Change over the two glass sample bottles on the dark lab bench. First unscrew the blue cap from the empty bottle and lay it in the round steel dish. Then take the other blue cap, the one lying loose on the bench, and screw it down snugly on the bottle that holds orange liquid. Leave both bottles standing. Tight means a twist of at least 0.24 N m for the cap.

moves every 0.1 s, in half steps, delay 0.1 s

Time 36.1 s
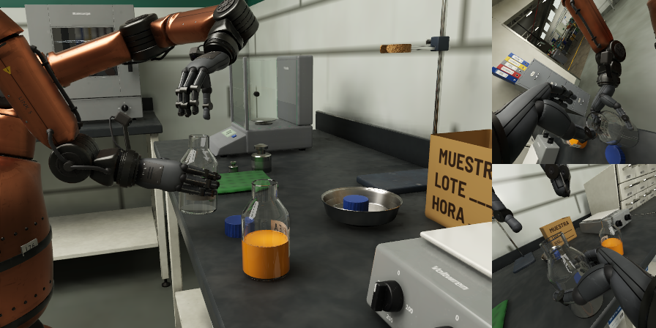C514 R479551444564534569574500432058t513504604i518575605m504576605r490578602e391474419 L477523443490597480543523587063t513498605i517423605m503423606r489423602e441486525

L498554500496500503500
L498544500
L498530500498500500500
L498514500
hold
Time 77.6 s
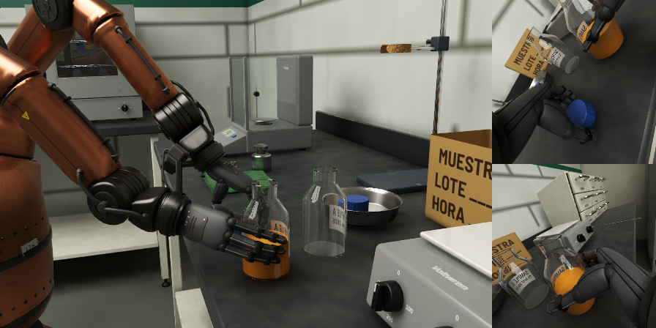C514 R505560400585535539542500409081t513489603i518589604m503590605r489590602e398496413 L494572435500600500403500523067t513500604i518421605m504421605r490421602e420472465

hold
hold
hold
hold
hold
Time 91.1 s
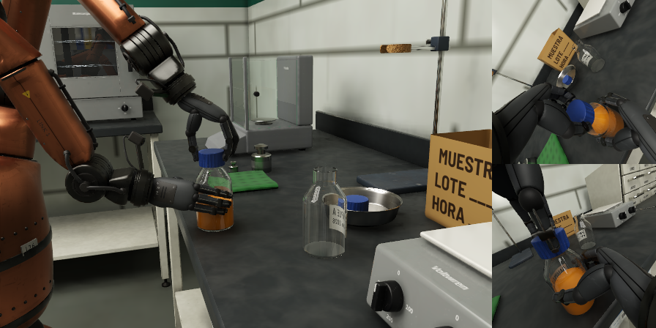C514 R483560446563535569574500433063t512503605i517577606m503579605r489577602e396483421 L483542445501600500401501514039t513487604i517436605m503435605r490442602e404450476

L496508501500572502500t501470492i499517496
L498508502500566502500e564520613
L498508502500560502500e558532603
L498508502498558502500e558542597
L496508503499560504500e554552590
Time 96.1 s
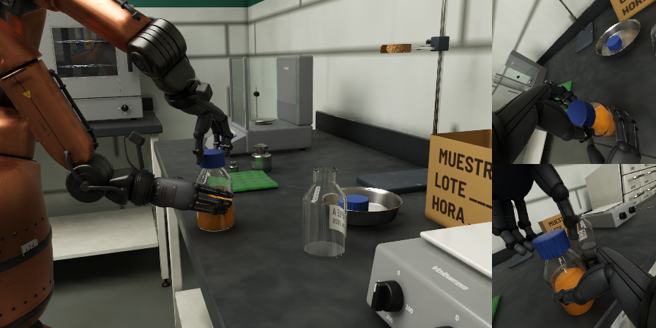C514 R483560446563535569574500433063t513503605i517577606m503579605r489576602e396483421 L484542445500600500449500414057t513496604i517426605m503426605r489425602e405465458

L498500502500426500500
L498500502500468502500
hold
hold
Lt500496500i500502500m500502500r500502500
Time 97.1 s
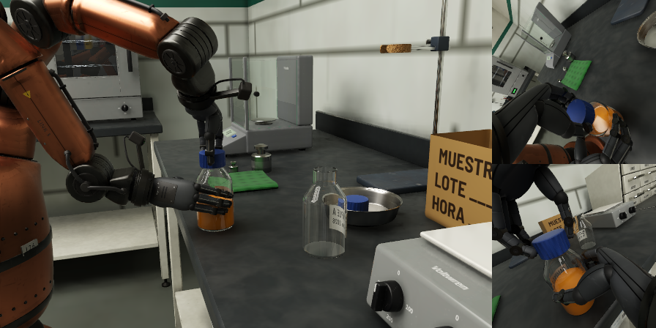C514 R483560446563535569574500433063t513503605i517577606m503579605r489576602e396483421 L484543445500600500489500401041t513489605i518435606m503435606r489438602e414478455

L500500500500548500500t503463488i499518496m500507497
L500500500500580500500t503462486i499522495m500511497
L498498500500598500500t503462485i499526493m501515496r500503500e449416529
L498500500500602500500r500504500
L498500500500600500500
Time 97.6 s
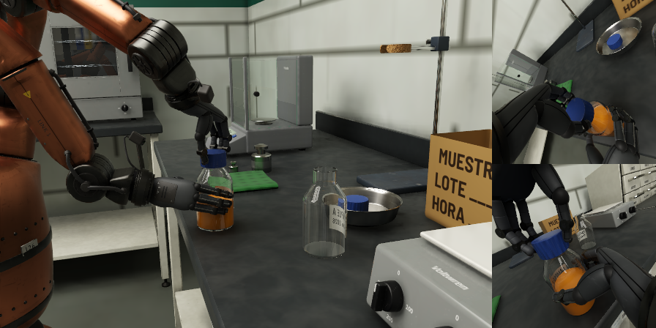C514 R483560446563535569574500433062t513503605i517577606m503579605r489576602e396483421 L484543445500600501434500425039t514484604i517433605m503434605r489438602e405465457

L498500500500600498500
L498500500498600500500
Rt501542490 L498502500498598500500
L500502500498594500500
L498504500500590500500
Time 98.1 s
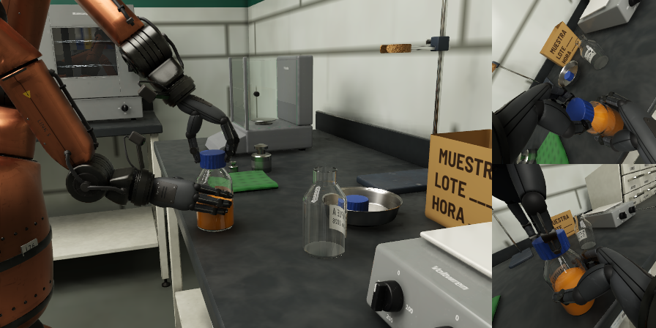C514 R483560446563535569574500432062t513503605i517577606m503579605r489576602e396483421 L483543445500600500400500507039t514485604i516433605m503434605r489440602e403450474

L500504500500578500500t501462485i501526493m501514497
L500504502498566502500e564516614
L500504500498560502500
L500504500500560502500e558544601
L500504502500564502500e557556593
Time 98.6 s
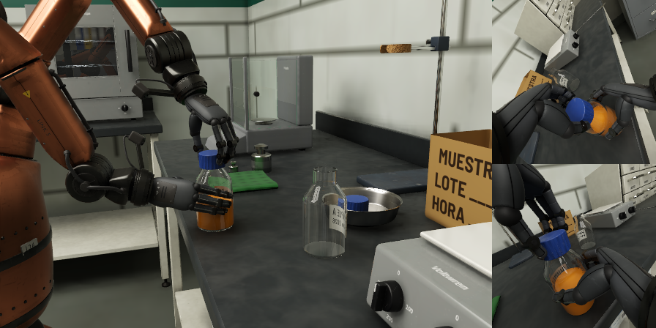C514 R483560446563535569574500432062t513503605i517577606m503579605r489576602e396483421 L483543445501600501426500568039t511484604i519434605m503433605r489440602e418451504

L500504502498568502500
L500506500499576504500
L500504502499586504500
L500504502499596504500
L502504502499600504500
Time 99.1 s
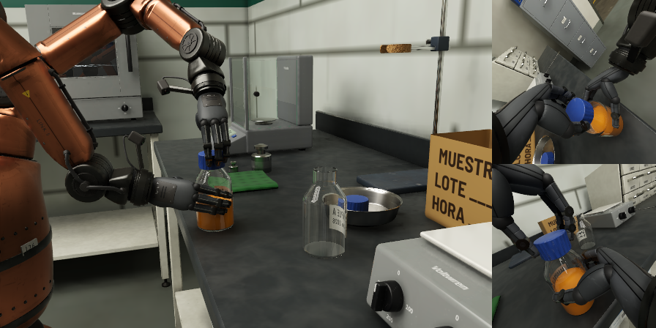C514 R483560446563535569574500432062t512503605i517577606m503579605r489576602e396483421 L483543446502600501488499599039t511484604i519434605m503433605r489440602e432469524

L500504502499588504500
L498504502499562504500
L496502501501542504500
L496502501501534504500
L496504503501530504500
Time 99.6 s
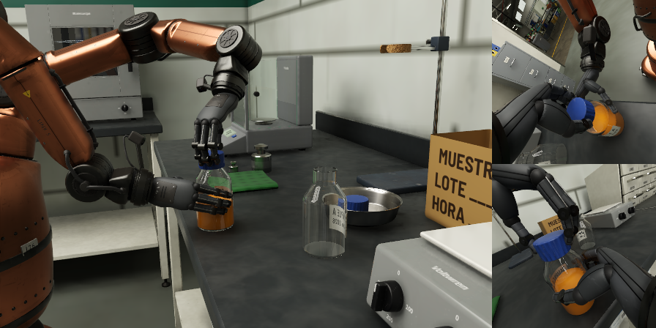C514 R483560446564535569573500432062t512503605i517577606m503579605r489577602e396482421 L483543446502600500547500588038t517485604i518433605m502435605r489440602e442487519

L496504503501522504500
R500498500500500500500 L500498500500496500500
Lt495462484
L496500503
hold
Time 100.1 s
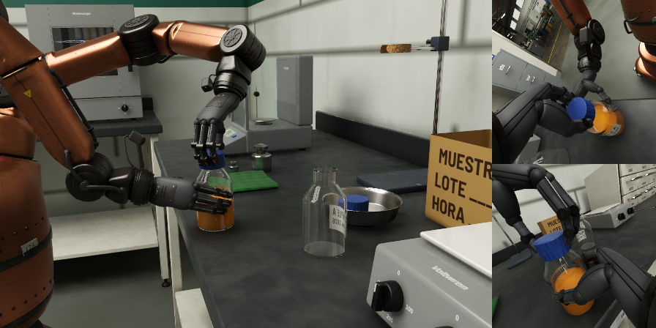C514 R483560446564535568573500431062t512503605i517577606m503579605r489576602e396482422 L484543446502600500552499585038t517485604i518434605m503435605r489440602e442488516

Lt495462484m502513496
hold
L498500500500512500500
L498500500500520500500
L498500500500516502500t494462484
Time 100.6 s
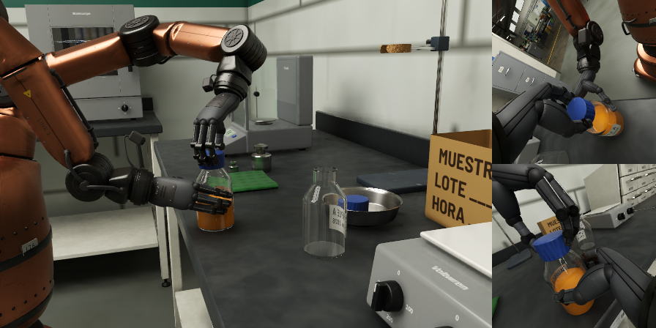C514 R483560446564535568573500431062t512503605i517577606m503579605r489576602e396482422 L484543446502600500556499583038t517485604i518433605m503435605r489440602e443489516

hold
R498498500 L498500500500504500500
hold
Lt498471491i500520496m501510497
Lt497490498i500507499m501504499
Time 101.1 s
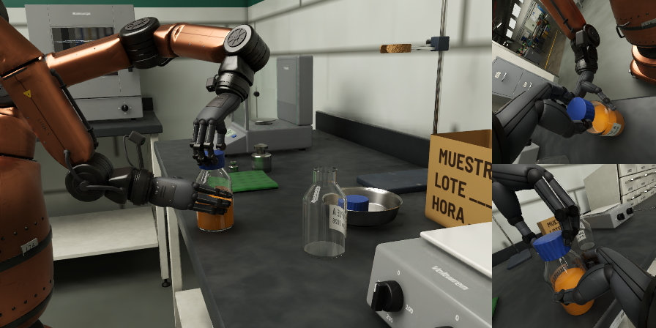C514 R483560446565535568572500431062t513503605i517577606m503579605r489576602e396482422 L484543446501600500559499581038t516485604i518433605m503435605r489440602e443490514

Lt500501500i500499500m500499500r500499500
Lt499503500i500497500m500497500r500496500
Lt499504500i500495500m500495500r500494500
Lt497518499i500483500m500483500r500482500
L500498500t496519499m500482500r500481500
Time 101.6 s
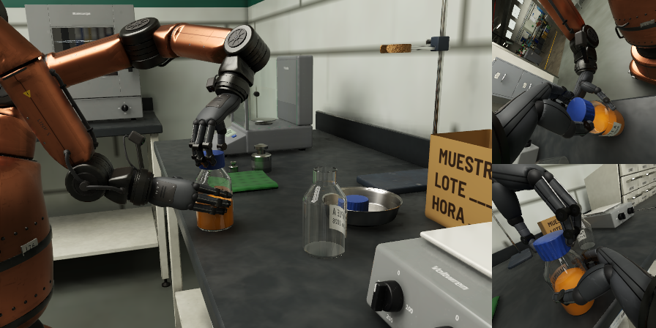C514 R483560446564535568573500432062t512503605i517577606m503579605r489576602e396482422 L483543446501600500560500580047t517489604i518429605m503430605r489436602e443490513

Lt497512499i500493499m500490499
Lt498503500m501499499
hold
hold
hold
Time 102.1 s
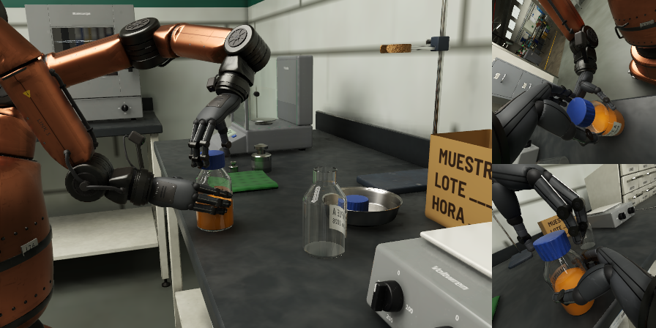C514 R483560446564535569573500432062t512503605i517577606m503579605r489576602e396482421 L484543446501600500560500580073t513504604i518418605m504418605r489418602e443490513

L498498500t500499500
R500496498
L498494500
L498476502
L495454505
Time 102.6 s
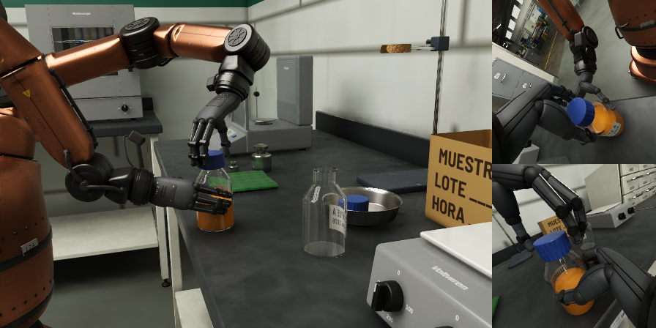C514 R483560446564535569573500432062t512503605i517577606m503579605r489577602e396482421 L483542446501600500560500580072t513503604i518418605m504418605r489418602e443490513

L487434510
R500496500 L480424517
R501488494 L471422526
R506478483500504500500 L468428531
R517478459500510500500 L471442526
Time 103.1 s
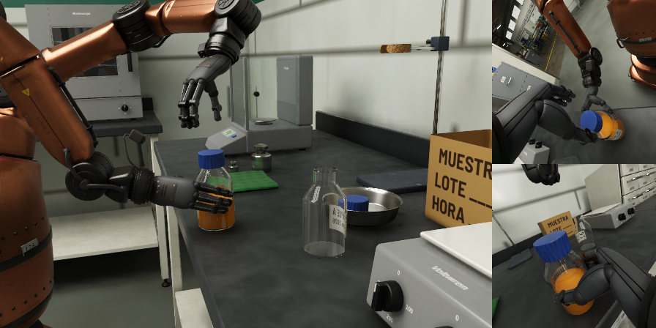C514 R484559445564535568573500432062t511503604i517577606m503579605r489577602e396482421 L479524450502600499560499580072t513503604i518418605m504418605r489418602e439480517

R528484436500516500500 L478458519
R535492419500522500500 L487478508
R537496412500524498500
R537498414500522498500
R537498416500522500500e507522493
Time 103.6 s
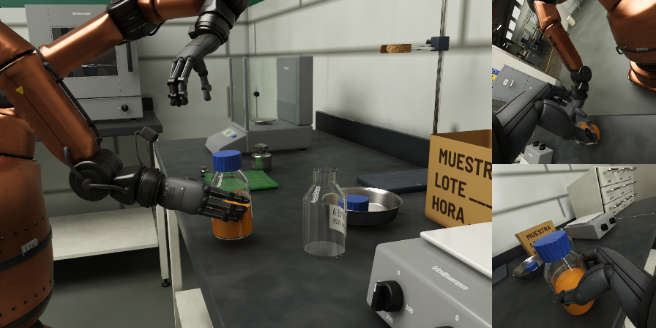C514 R493556426575535557560500420062t511503604i517577606m503579605r489577602e395483417 L475516454502600499560500580072t513503604i518418605m504418605r489418602e435473522

R537498416500524500500t504542491
R535498419500522500500
R530504425500520500500
R526506440500516500500
R517506461500510500500
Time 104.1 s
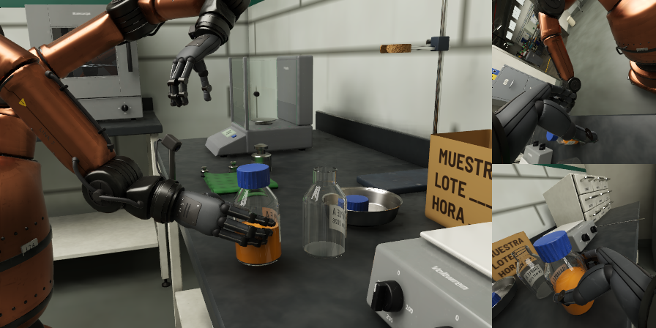C514 R503557404584535541544500410062t511503604i517577606m503579605r489577602e397490414 L475517454501600500560500580072t513503604i518418605m504418605r489418602e435473522

R507504479t505542490
R501502492
hold
hold
hold
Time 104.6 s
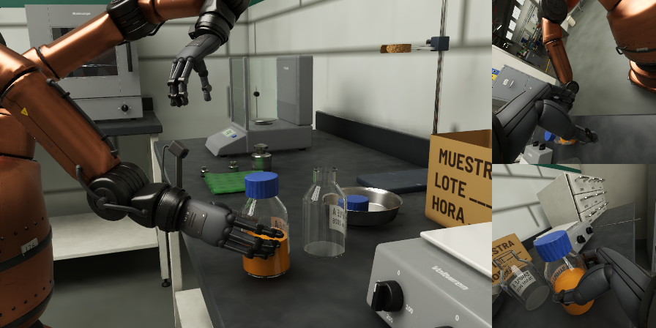C514 R504559399585535539541500409062t512503605i517577606m503579605r489577602e398495413 L475517454501600499560500580072t513503604i518418605m504418605r489418602e435474522

hold
hold
R500502500
R500506500
R498508500
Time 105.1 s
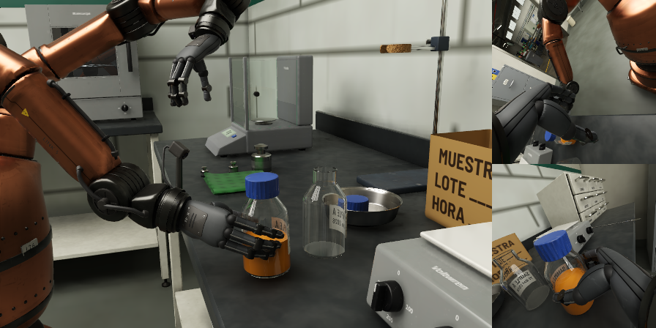C514 R505559400585535539541500409062t512503605i517577606m503579605r489577602e398495413 L475517454501600499560500580072t513503604i518418605m504418605r489418602e435474522

R498508500
R498512500
R498496500
hold
hold
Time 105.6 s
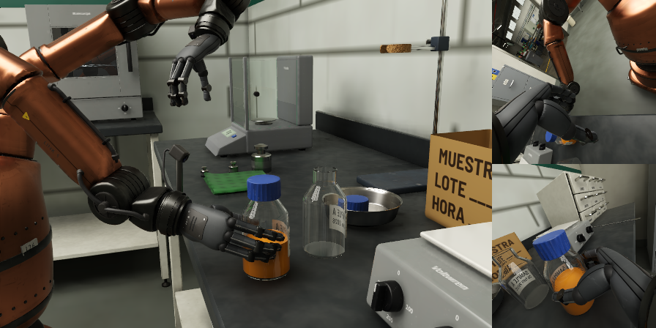C514 R505560400585535539541500409062t513503605i517577606m503579605r490576602e398496413 L475517454501600499560500580072t513503604i518418605m504418605r489418602e435474522

hold
hold
hold
R498498500t502530496i499483500m500491500r500495501
Rt500509500i500495500m500497500r500499500
